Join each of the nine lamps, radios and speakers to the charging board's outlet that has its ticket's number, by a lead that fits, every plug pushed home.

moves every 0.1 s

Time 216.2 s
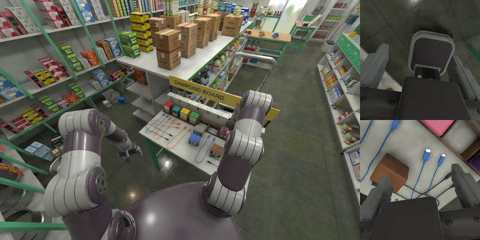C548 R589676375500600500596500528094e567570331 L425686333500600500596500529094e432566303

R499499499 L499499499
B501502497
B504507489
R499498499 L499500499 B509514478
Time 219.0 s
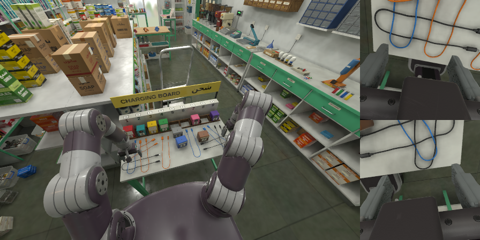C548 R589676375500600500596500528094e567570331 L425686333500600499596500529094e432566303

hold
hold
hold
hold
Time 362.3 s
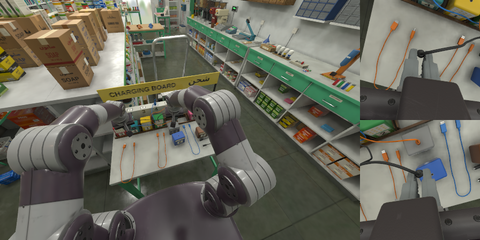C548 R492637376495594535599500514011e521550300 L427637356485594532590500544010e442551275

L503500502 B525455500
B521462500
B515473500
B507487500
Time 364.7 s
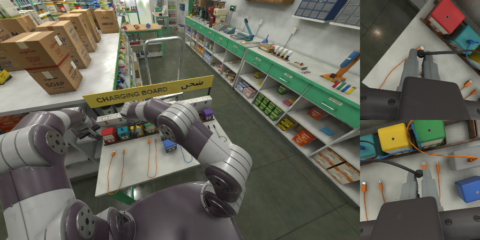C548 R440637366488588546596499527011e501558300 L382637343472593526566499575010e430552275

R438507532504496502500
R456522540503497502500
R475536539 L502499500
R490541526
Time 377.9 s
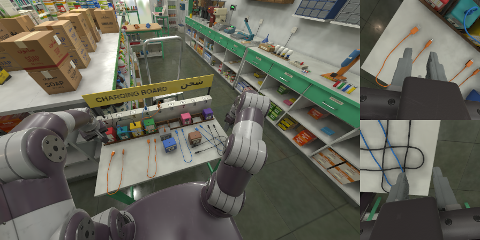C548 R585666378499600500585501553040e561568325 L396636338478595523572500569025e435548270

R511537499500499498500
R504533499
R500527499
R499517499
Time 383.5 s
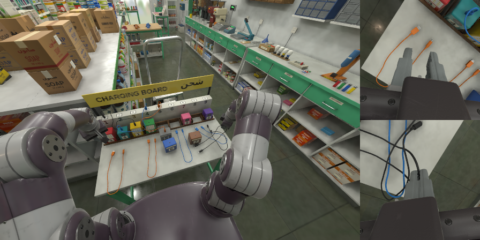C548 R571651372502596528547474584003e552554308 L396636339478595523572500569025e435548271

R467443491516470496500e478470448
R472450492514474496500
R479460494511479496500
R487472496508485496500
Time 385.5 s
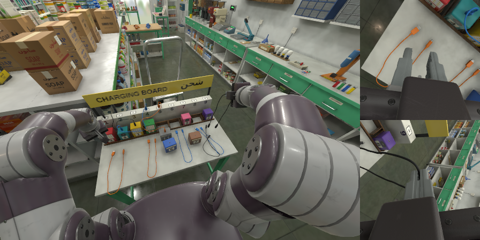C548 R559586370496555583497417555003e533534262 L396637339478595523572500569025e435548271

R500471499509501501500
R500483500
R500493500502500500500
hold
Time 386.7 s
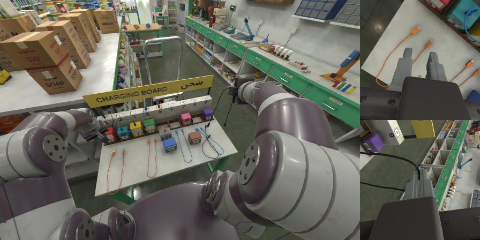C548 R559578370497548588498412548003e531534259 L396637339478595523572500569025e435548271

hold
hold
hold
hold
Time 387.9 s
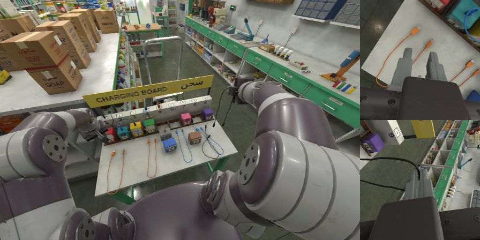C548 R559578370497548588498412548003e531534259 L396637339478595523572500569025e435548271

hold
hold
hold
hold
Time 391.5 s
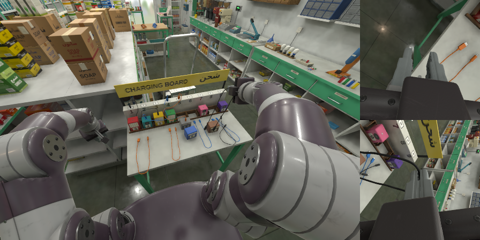C548 R560577370497548588498412548003e534534261 L397637339478595523572500569025e437548273

R504502503
hold
hold
hold
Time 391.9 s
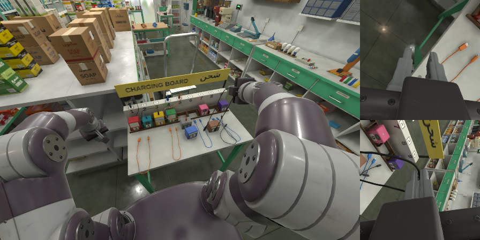C548 R559578370497548587498413548003e531534259 L396637339478595523572500569025e434548271

hold
hold
hold
hold
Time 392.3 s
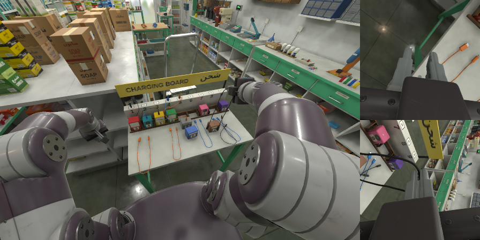C548 R559578370497548588498412548003e531534259 L396637339478595523572500569025e435548271

hold
hold
hold
hold
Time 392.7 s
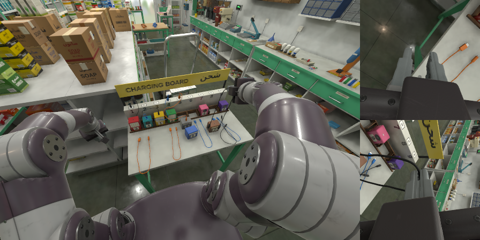C548 R559578370497548588498412548003e531534259 L396637339478595523572500569025e435548271

R498499500
R494499502
R489500505500499500500
R484500508
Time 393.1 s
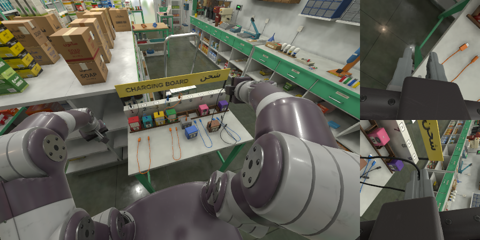C548 R556578372496548587498413548003e532534259 L396637339478595523572500569025e435548271

R478500510500498500500
R472499512500497500500
R465500515500497500500
R460500517500497500500
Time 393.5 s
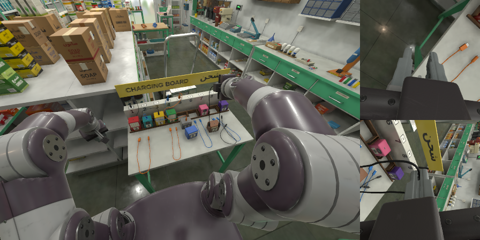C548 R543579378494549587496413549003e536533261 L396637339478595523572500569025e435548271

R459500516500497500500
R460499514500497501500
R460499513500497501500
R461499512500496501500
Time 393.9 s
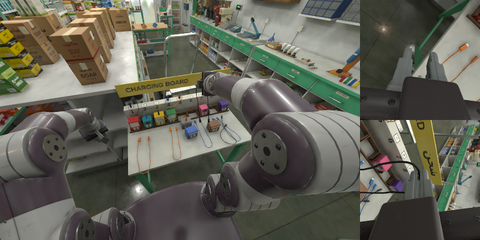C548 R526579384490550586494413549003e538532267 L396637339478595523572500569025e435548271

R462499510500497500500
R459499510500497500500
R454500510501497500500
R452502510500497500500
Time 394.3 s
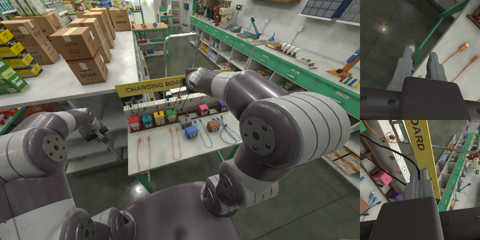C548 R508580389487550586492413549003e537532275 L396637339478595523572500569025e435548271

R453502509500496500500
R454501507500496501500
R455501505500496501500
R456501503500496500500
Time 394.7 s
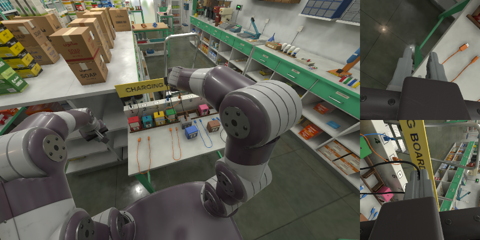C548 R488581393482551584489414550003e531533284 L396637339478595523572500569025e435548271

R457500502500496500500
R459500500500497500500
R461501499500497500500
R465500498500497500500
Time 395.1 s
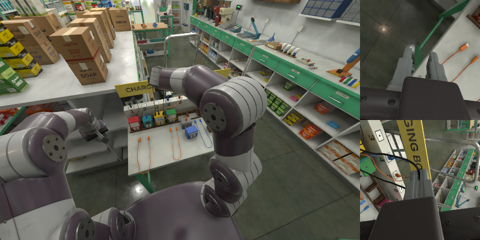C548 R470581393478551583487414549003e524536290 L396637339478595523572500569025e435548271

R470500497500497501500
R476500497500497501500
R481500497
R486500497500499500500
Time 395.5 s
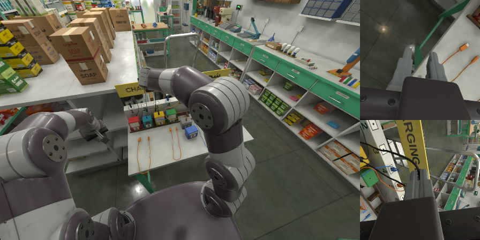C548 R460582392476551582486414549003e519538293 L396637339478595523572500569025e435548271

R491501497500499500500
R496507498498499500500
R499515498495499499500
R501525498492500498500
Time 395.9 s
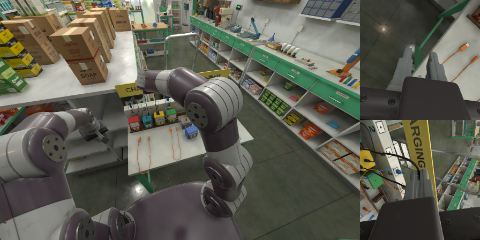C548 R458585392475554580484416552003e517539295 L396637339478595523572500569025e435548271

R502534498490500497500
R502541497488500496500
R501543496487500496500
R502544496486500496500
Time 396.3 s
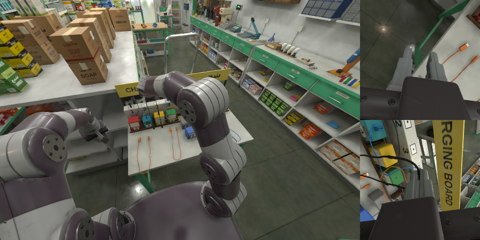C548 R458605391479570568480429567003e513542300 L396637339478595523572500569025e435548271

R502543496487500496500
R502541497488500496500
R502538496488500496500
R503532493490500497500
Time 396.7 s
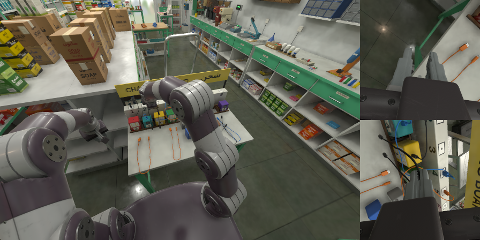C548 R458621390484582555476442578003e508547308 L396637339478595523572500569025e435548271

R504524490492500498500
R507517482494499499500
R509511474496500499500
R510509468497500499500
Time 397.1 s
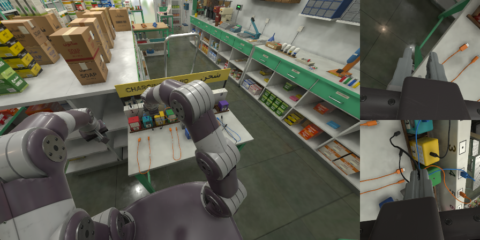C548 R461629382485587548475450583003e508547307 L396637338478595523572500569025e435548270

R510508467497500499500
R511512466495500498500
R511516466494500498500
R511522466493500498500
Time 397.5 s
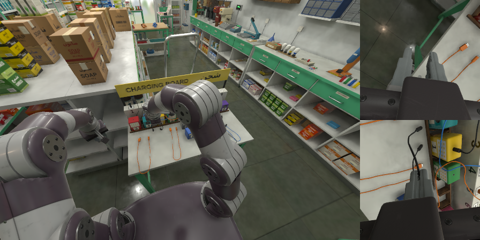C548 R465636367487590542474456586003e511544301 L396637339478595523572500569025e435548271

R511527468492500498500
R511533467491500497500e493501503 Le500501500
R511537465490500497500
R512540463489500497500
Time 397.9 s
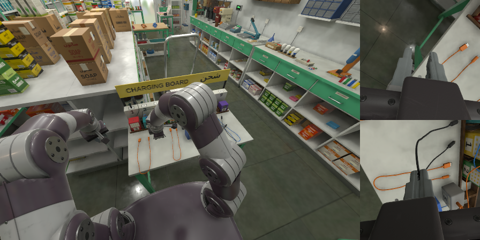C548 R469650355491595531472468591003e508546302 L396638339478595523572500569025e435549271

R512541462489500497500
R512541461489500497500
R513540462489500497500
R512539464489500497500
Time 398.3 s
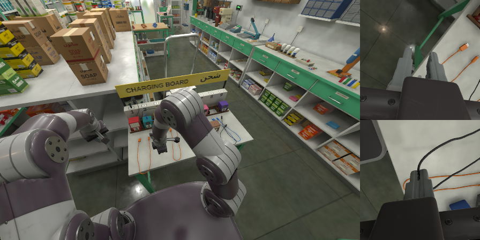C548 R475670337496599514471486595003e502551305 L396638339478595523572500569025e435549271

R511538465490500497500
R510535469491500498500
R509532475493500499500
R506527483495500499500
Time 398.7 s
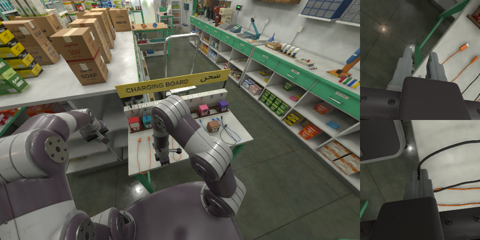C548 R478685325500600501471499596003e495560309 L396638339478595523572500569025e435549271

R504521490
R502513495
R501507498500500501522
hold
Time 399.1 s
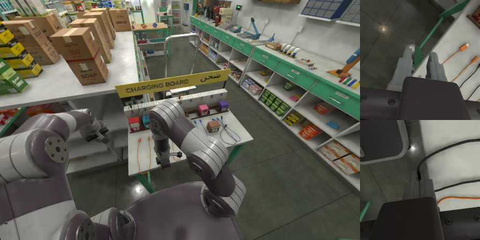C548 R479691323500600500471500596020e491565311 L396638339478595523572500569025e435549271

R501500500
R501499500500500500500
hold
hold
R500499499
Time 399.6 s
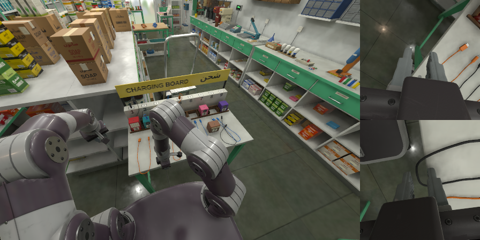C548 R479691323500600500471500596025e492566312 L396638339478595523572500569025e435549271

R500491499
R501480499
R501468499
R501461499
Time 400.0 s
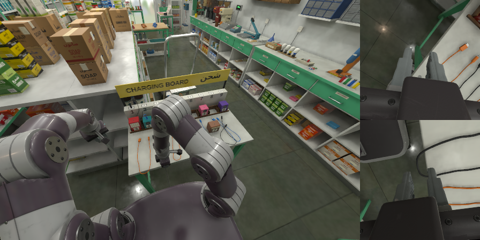C548 R479681323499600500471499596025e495559308 L396638339478595523572500569025e435549271

R501467500
R501480500
R501491500
hold
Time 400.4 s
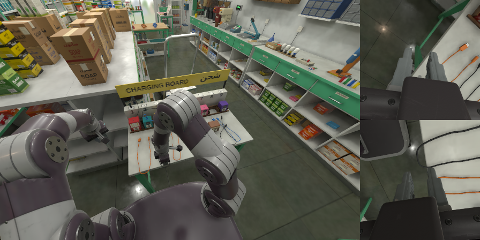C548 R479673323500600500471500596025e500552304 L396638339478595523572500569025e435549271

hold
hold
B502499500
B510492500
B522483500
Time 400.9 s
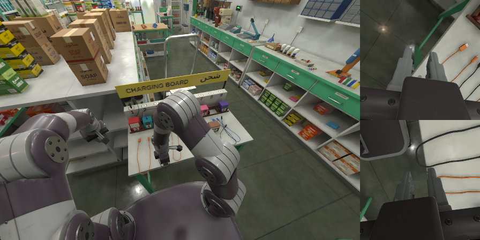C548 R479673324500600501471499596025e501552306 L397638339478595523572500569025e436549273

R502501503 B531476500
B533475500
B528479500
B516488500
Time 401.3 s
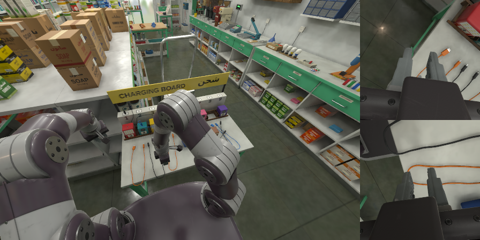C548 R478674322500600499471500596025e499552302 L396638338478595522572501569025e434549269

hold
hold
hold
hold
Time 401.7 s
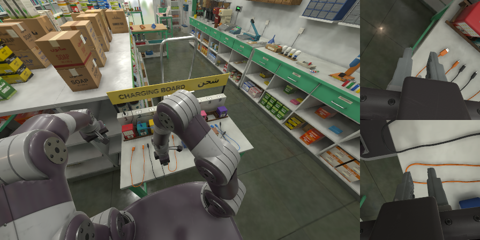C548 R479673324500600501471499596025e501552305 L396637339478595523572500569025e436549272

hold
hold
hold
hold
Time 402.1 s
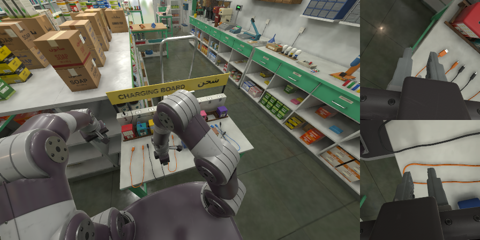C548 R479673323500600500471500596025e500552304 L396638339478595523572500569025e435549270

hold
R500492511502511501500 L500502500497504503524
R500482524504524503500 L499505501494509506500
R502472538505537506500 L498509502489518511500
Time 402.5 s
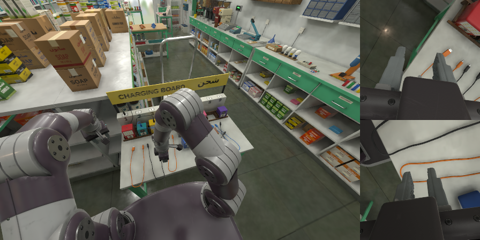C548 R478671327499600502482498598025e503550304 L396639339476595521575504566046e435550273

R504464550507548508500 L498513502483527516500
R509461556508553508500 L497518503479535520500
R514460559508554509500 L497521503476540522500
R519460561509555511500 L500523504475544523500
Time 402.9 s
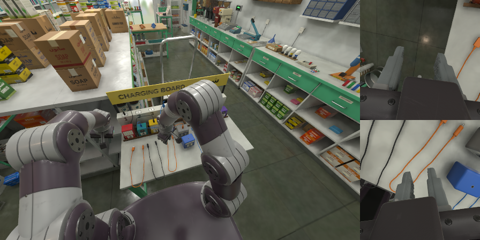C548 R482654351492598517560491580025e513545304 L394647340457590509590541514049e436555281

R523461560509553511500 L503523505476545523500
R524466554508547511500 L508523505477545523500
R522472545508538509500 L513524506477546524500
R514483526505522505500 L518524507478546524500
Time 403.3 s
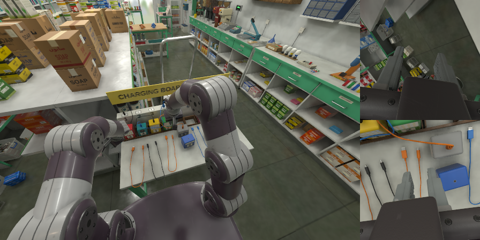C548 R491639374494594532597498522025e520543306 L396657343436576515557559443049e441563287

R506492510503509502500 L523524508478546524500
L529523510480546524500
L536524512482548524500
L544524515484549524500
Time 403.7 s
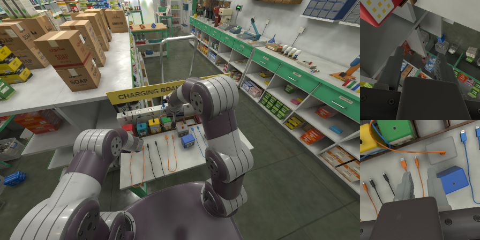C548 R493638377495593535599500514025e520543306 L408668347431560541484542411049e448573290

R500500499500500500500 L552524517486549524500
Re499501502 L558524518489549522500e514526499
Re499500501 L559523518491547519500e509526494
L552518516494540515500e504520496
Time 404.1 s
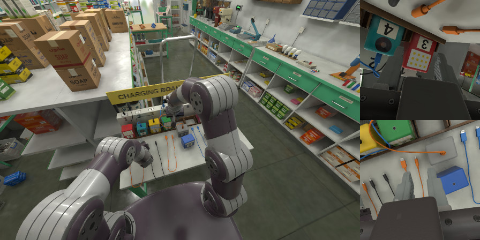C548 R492638377495594535599500514025e520543306 L428677354450551570425514436049e454584290

Re501501499 L542513512497531510500e502514499
L526507507498520505500
L513503503499510502500
R500499499
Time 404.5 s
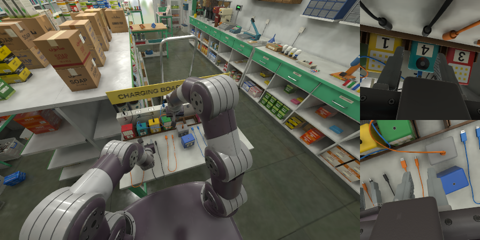C548 R492637377495594535599500514025e520543306 L443682360474550582405500470049e455587290

hold
hold
hold
L499502498500500500474
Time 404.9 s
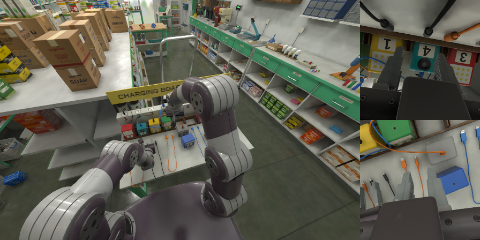C548 R492637377495594535599500514025e520543306 L443682360474550583404500470049e455587290

L499505498501498500500
L498508497501497500500
L498511496500497500500
L499512496500498500500
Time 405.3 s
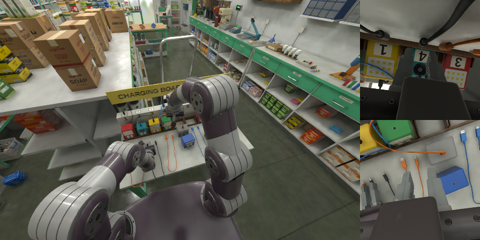C548 R492637377495594535599500514025e520543306 L442686359472550582406500467023e456591291

L500511497
L500507499500499500500
L500504499
L500502499
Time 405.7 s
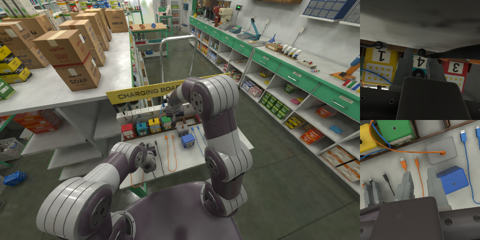C548 R492637377495594535599500514025e520543306 L442690358470550581406500466023e456594292

L500502499
hold
hold
hold
L499501499500500500476
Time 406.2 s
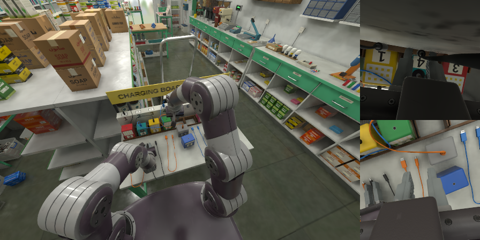C548 R492637377495594535599500514025e520543306 L442690358470550582406500466024e456595293

hold
L501501500
hold
hold
hold
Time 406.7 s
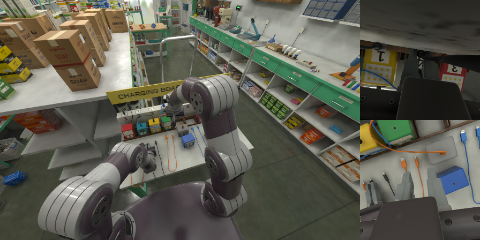C548 R492637377495594535599500514025e520543307 L442690358470549582406500466010e457595293

L502496496
R501499499500500500526 L503490492500500499500
R501499499500499499500 L501482487500497498500
R501500498500497497500 L495478481500493497500
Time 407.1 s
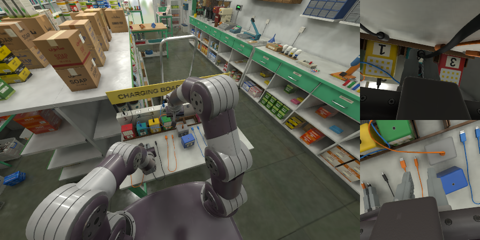C548 R493637377496594535599499516025e520543306 L443685354469550581407502463010e457590290

R502505499501490492500 L482478477501482493500
R503510500501481485500 L468480475502471489500
R504515501501471477500 L456483475503460484500
R505519502501464471500 L451487475504453480500
